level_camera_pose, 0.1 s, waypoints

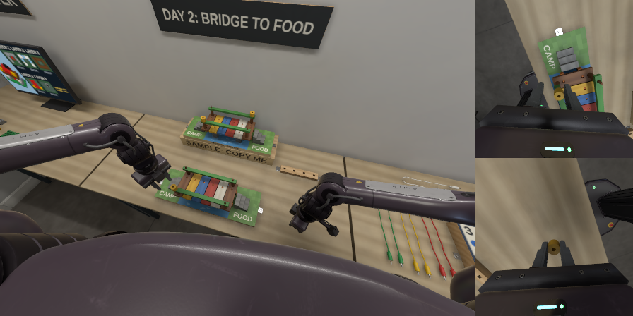R 235 680 146, 0 100 1, -62 1 -79, 22. L -292 570 265, 0 100 0, 62 0 79, 40. Base. Head 8 56. Camera 748, 0 83 56, 100 0 0
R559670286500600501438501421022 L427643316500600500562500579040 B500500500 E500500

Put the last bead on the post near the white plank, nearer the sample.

R536660299500600500439500421001 L415658318500600500562500579040 E497501
